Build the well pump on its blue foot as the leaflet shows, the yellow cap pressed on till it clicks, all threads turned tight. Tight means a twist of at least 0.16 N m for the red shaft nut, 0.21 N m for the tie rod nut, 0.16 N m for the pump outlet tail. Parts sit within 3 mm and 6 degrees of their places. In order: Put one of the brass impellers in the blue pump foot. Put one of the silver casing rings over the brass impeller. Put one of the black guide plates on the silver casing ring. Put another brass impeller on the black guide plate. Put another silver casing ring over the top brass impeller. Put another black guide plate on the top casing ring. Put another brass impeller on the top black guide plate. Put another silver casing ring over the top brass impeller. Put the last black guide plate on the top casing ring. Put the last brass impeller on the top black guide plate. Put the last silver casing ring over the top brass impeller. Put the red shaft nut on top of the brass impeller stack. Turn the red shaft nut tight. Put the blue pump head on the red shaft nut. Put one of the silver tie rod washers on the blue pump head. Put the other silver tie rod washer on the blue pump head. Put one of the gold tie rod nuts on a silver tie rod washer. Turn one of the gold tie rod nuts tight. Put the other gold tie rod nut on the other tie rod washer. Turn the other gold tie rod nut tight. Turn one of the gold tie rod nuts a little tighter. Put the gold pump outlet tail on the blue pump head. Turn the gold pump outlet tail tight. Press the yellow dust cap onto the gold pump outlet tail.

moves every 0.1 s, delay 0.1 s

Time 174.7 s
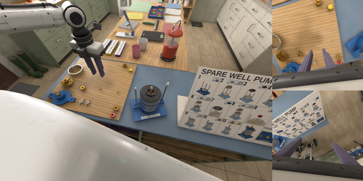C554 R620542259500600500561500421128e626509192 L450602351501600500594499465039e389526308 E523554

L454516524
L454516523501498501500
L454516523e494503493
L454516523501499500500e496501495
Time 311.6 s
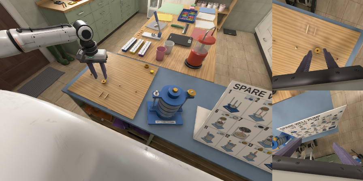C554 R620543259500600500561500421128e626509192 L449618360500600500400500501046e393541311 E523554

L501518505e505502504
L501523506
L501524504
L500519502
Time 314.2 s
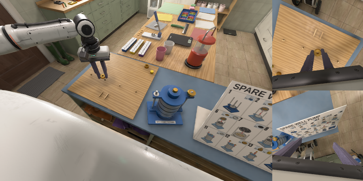C554 R620543259500600500561500421128e626509192 L456610352500600500401500488028e393539311 E523554

L522476468500482500500
L521476468499482500500
L521477468499482500500
L522476467499482499500
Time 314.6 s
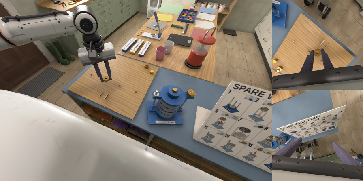C554 R620543259500600500561500421128e626509192 L465600338500600501408500462028e394536312 E523554

L522476467499482499500
L521476468499482500500
L521476468499482500500
L521476468499482500500e519486512
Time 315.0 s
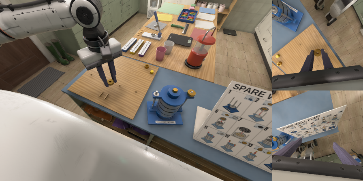C554 R620543259500600500561500421128e626509192 L474589324500600501421500438028e399533316 E523554

L519478470499483500500e521483511
L517481474500485500500e520486510
L513487482500489500500
L508492489499494500500
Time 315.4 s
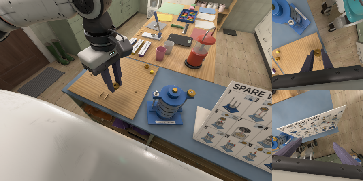C554 R620543259500600500561500421128e626509192 L482580311500600501438501422028e408527321 E523554

L503496495499497500500
hold
hold
B500500499
B500500491
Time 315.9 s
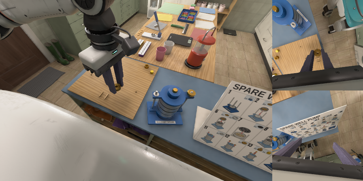C554 R620543259500600500561500421128e626509192 L483579309500600500441500419028e411525322 E523554

B500500477
R501500499 L501500500 B500500462
B500500449
R501500499 B500500438
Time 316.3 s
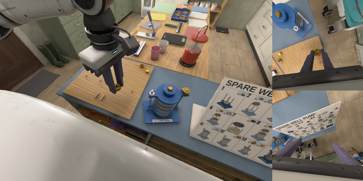C554 R620543259500600500561500421128e626509192 L483579309500600500441500419028e411525322 E523554

R500500499 L501500500 B500500432
B500500431
B500500434
B500500440
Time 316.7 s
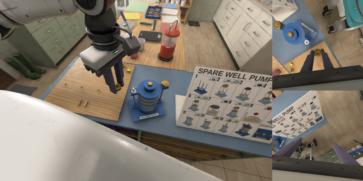C554 R621543258500600500561500421128e626510192 L483579309500600500441500419028e411525322 E523554

B500500450
B500500463
L499500500 B500500479
R499500501
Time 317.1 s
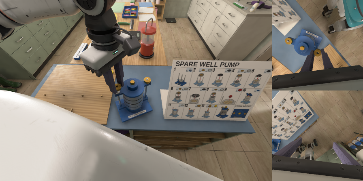C554 R620543258500600500561500421128e626510192 L483579309499600500441500419028e411525322 E523554

R499500502 L498500500500500499500
hold
hold
hold
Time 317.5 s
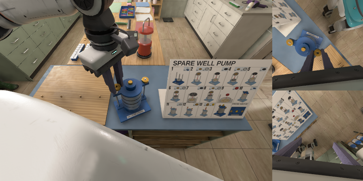C554 R620543259500600500561500421128e626509192 L483579309500600500441500419028e410526322 E523554

L495501504
L490503508
L491507507
L495509503
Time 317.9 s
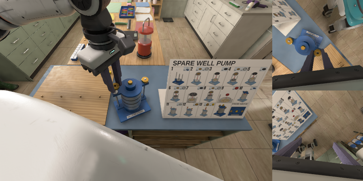C554 R620543259500600500561500421128e626509192 L481580311500600500441500419028e408526321 E523554

L498506501
hold
L500500500
hold
hold
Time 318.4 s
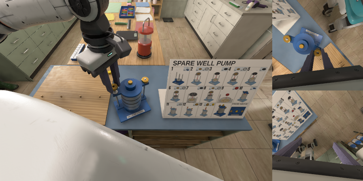C554 R620543259500600500561500421128e626509192 L480582312500600500441500419028e406528320 E523554

L500501500
L500502500
L500504500
L501505500
L500505500
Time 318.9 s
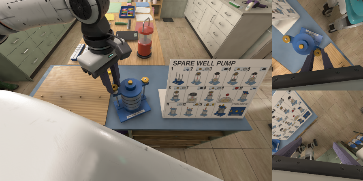C554 R620543259500600500561500421128e626509192 L480584312500600500441500419028e406528320 E523554

L500505500
L500506500
L500506500
hold
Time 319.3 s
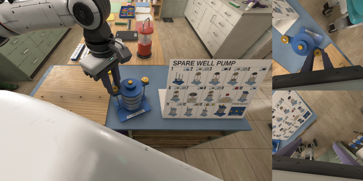C554 R620543259500600500561500421128e626509192 L480586312500600500441500419029e406529320 E523554

hold
L500502501500522500500
L500502500500544500500
L500502501500552500500e501501500
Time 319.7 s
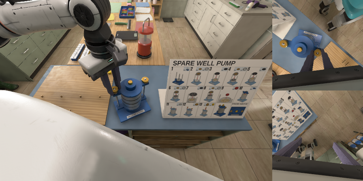C554 R620543259500600500561500421128e626510192 L480586312500600500425500434028e406530320 E523554

L501502501500553500500
L501502501500553500500
L501502501500553500500
L501502501500553500500
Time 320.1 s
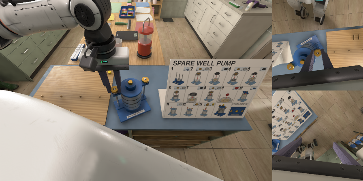C554 R620543259500600500561500421128e626510192 L480586312500600500400500507028e406531321 E523554

L501502501500554499500e499501499
L501502501500554499500
L501502500500553499500
L501502500500553500490
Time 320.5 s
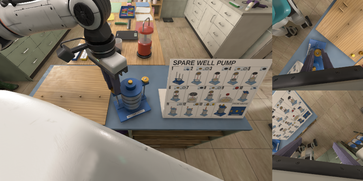C554 R620543259500600500561500421128e626509192 L480586312500600500435500576028e406532321 E523554

L501502500500550500510
L501502500500532500500
L501502500500512499500
hold
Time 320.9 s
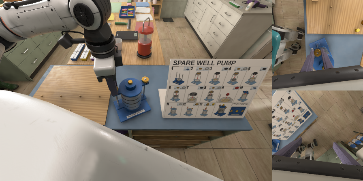C554 R620543259500600500561500421128e626509192 L480586312500600500487500599034e407533321 E523554

hold
hold
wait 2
L500500500500477500500e501497500
L500500500500454500500
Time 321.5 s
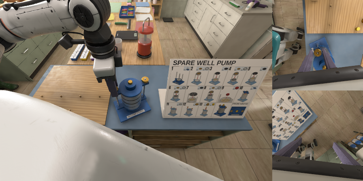C554 R620543259500600500561500421128e626509192 L480587312501600500488500599038e406534321 E523554

L500500500500446500500
L500501500499445500500e499495499
L500500501500445500500
L500500501500445500500
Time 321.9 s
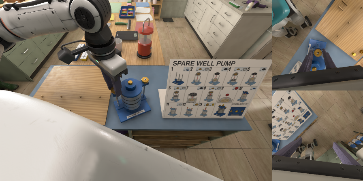C554 R620543259500600500561500421128e626510192 L480587312500600500423500564038e406533320 E523554

L500500500500445500500
L500500500500445500500
L500500500500445500500e498494499
L500500500500445500500
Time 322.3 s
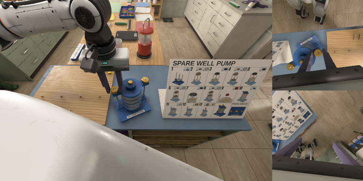C554 R620543259500600500561500421128e626510192 L480587312500600500401500486038e406532320 E523554

L500499500500445500500
L500500499500445500500
L500500500499445500500
L500500500500445500500
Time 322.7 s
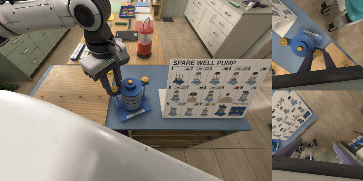C554 R620543259500600500561500421128e626509192 L480586312500600500444500417038e406530320 E523554

L500500500500445500500e499493499
L500500500500445500500
L500500500500445500500
L500500500500445500500
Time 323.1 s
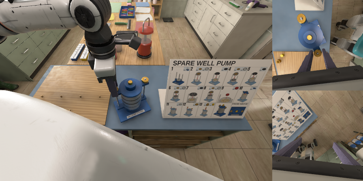C554 R620543259500600500561500421128e626509192 L480587312500600500524500403038e405528320 E523554

L500500500500445500500
L500500500500445500500
L500500500500445499500e497495498
L500500500500445499500
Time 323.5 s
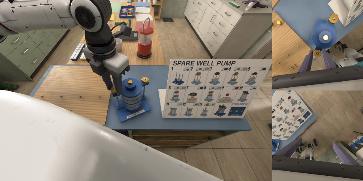C554 R620543259500600500561500421128e626510192 L480587312500600500588500452038e406528320 E523554

L500500500499445500500
L500500500499445500500
L500500500500445500500e499495499
L500500500500449500482
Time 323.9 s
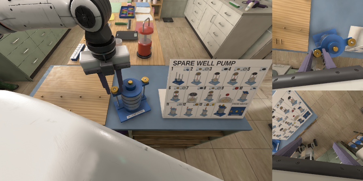C554 R620543259500600500561500421128e626509192 L480587312500600500594500533038e405526320 E523554

L500500500500469500500
L500500500500494500500
L500500500500522500500
L501500500500544500500
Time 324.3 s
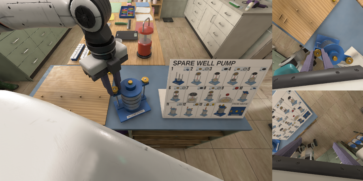C554 R620543259500600500561500421128e626509192 L480587312500600500570500572029e405525319 E523554

L501500500500554499500
L501500500500555499500e499500499
L501500500500555500500
L501500500500555500500
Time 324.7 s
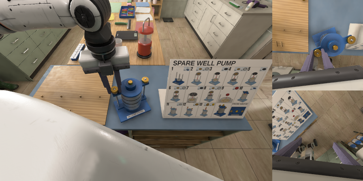C554 R620543259500600500561500421128e626509192 L480587312500600500600500507029e405526319 E523554

L501500500500556500500
L501500500500556500500
L501500500500555500500e499503501
L501500500500555500500
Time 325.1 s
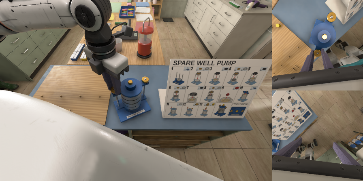C554 R620543259500600500561500421128e626509192 L480587312500600500571500430029e406528320 E523554

L501500500500555500500
L501500500500555499500e498501499
L501500500500555499500
L501500500500555500500
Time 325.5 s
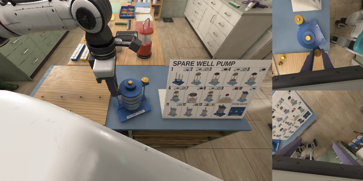C554 R620544259500600500561500421128e626510192 L480587312500600500496500400029e406529320 E523554

L501500500500555500500
L501500500500555500500
L501500500500555500500e498501500
L501500500500555499500
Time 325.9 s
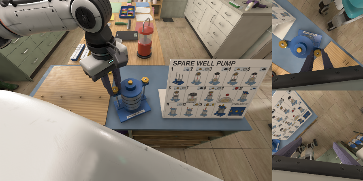C554 R620543259500600500561500421128e626510192 L480587312500600500424500436029e406531320 E523554

L501500500500555500500
L501500501500556500500
L501500501500556499500e498502499
L501500501500555500500
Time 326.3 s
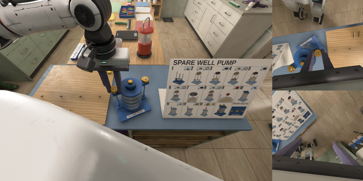C554 R620542259500600500561500421128e626509192 L480586312500600500401500514029e406531321 E523554

L501500500500555500500
L501500500500555499500
L501500500500555499500e498501499
L501500500500551500510
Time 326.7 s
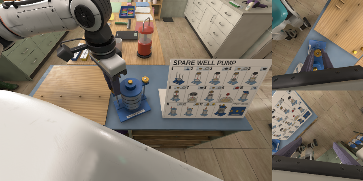C554 R620543259500600500561500421128e626509192 L480587312500600500444500583029e406533321 E523554

L501500500500532500500
L501500500500512500500
hold
hold
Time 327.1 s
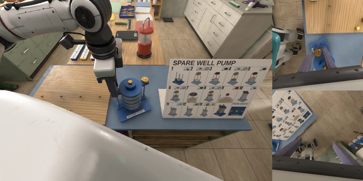C554 R620543259500600500561500421128e626509192 L480587312500600500491500600039e407533321 E523554

hold
hold
L500500500500479499500
L500500500500457499500
L500500500499449500500
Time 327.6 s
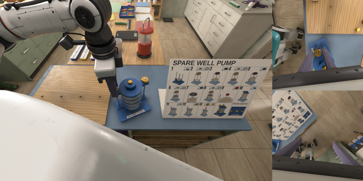C554 R620543259500600500561500421128e626509192 L480587312500600500478500598039e406533321 E523554

L500500500499449500500e501496500
L500500501500449500500
L500501500500449500500
Re499501500 L500501499500449500500e499496500
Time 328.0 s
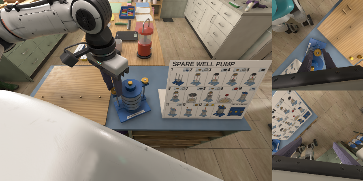C554 R620544259500600500561500421128e626510192 L480588312500600500416500555039e406534320 E523554

L500500500500448500500
L500499500500448500500
L499500500500449500500
L500500500500449500500
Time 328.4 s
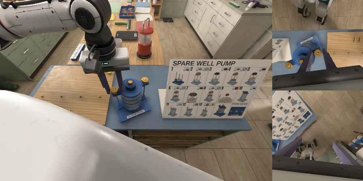C554 R620543259500600500561500421128e626509192 L480588312500600500402501480039e406532320 E523554

L500500500500449500500e501496500
L500500500499449500500
L500500500500449500500
L500500500500448500500e500495499
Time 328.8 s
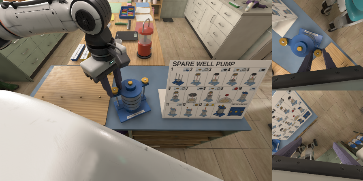C554 R620544259500600500561500421128e626510192 L480588312500600500444500417039e405531320 E523554

L500500500500449500500
L500499500499449500500
L500499500500449500500
L500500500500448500500
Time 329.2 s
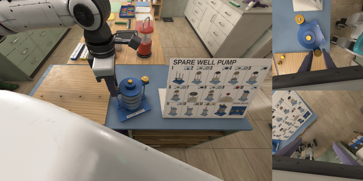C554 R620542259500600500561500421128e625509192 L480586312500600500519500402039e405528320 E523554

L500500500500448500500
L500500500500449500500e500495500
L500501500500449500500
L500501500500449499500
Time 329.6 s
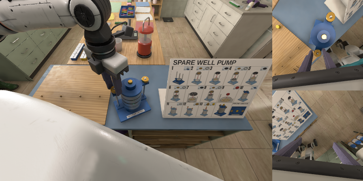C554 R620543259500600500561500421128e625509192 L480587312500600500582500443039e405527320 E523554

L500501500500449499500
L500499500500449500500e498494499
L500499500499449500500
L500500500500448500500
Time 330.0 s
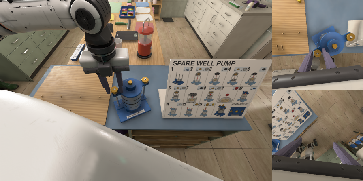C554 R620543259500600500561500421128e626509192 L480588312500600500598500517039e405526319 E523554

L500500500500452500481
L500500500500471500500
L500500500500494500500
L501500500500522499500
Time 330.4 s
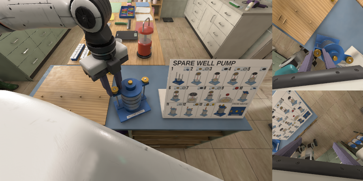C554 R620543259500600500561500421128e626509192 L479587312500600500568500573029e405525319 E523554

L501500500500545499500e499500499
L501500500500554500500
L501500500500555500500
L501500500500555500500
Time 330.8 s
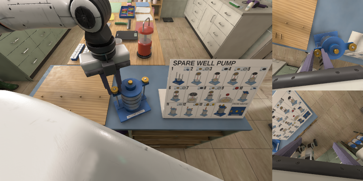C554 R620543259500600500561500421128e626509192 L480587312500600500596500527029e405526319 E523554

L501500500500555500500
L501500500500555500500e498501500
L501500500500556500500
L501500500500556500500
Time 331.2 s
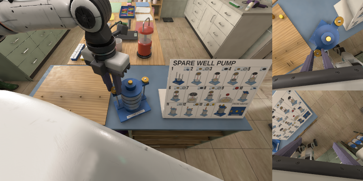C554 R620543259500600500561500421128e626509192 L480587312500600500585500447029e405527320 E523554

L500500500500555500500
L500500500500555500500
L500500500500555500500e499501500
L500500500500555500500
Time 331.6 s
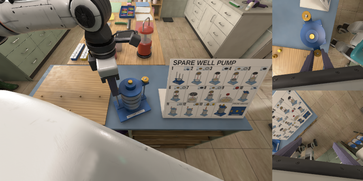C554 R620543259500600500561500421128e625509192 L480587312500600500517500401029e406529320 E523554

L500500500500555500500
L500500500500555500500
L500500500500555500500e500501500
L500500501500555500500
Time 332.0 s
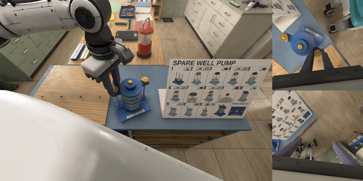C554 R620543259500600500561500421128e626509192 L480587312500600500438500421029e406531320 E523554

L501500501500555500500
L501500501500555500500
L501500501500556500500
L501500501500556500500e499500500
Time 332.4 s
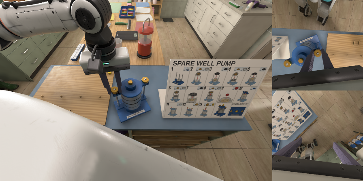C554 R620543259500600500561500421128e626509192 L480588312500600500400500493029e406532320 E523554

L501500501500555500500
L501500501500555500500
L501500501500555500500
L501500501500555500500
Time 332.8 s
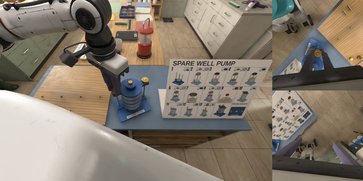C554 R620543259500600500561500421128e626509192 L480588312500600500428500570029e406533321 E523554

L501500501500551500510e500502501
L501500500500532499500
L501500500500512499500
hold
